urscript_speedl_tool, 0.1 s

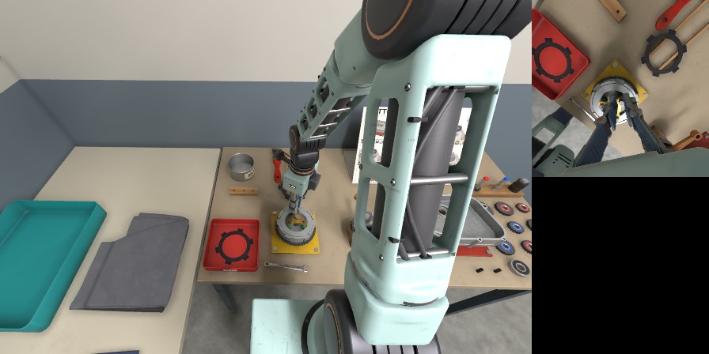R 94 625 397, 0 100 -1, 51 0 86, 16. Base. Camera 753, 0 77 63, 100 0 0

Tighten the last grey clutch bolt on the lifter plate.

speedl(in_tool([0.000, 0.000, 0.000, 0.00, 0.00, 0.00]), a=5)
rq_move(226)
set_base([0.000, 0.000, 0.00])
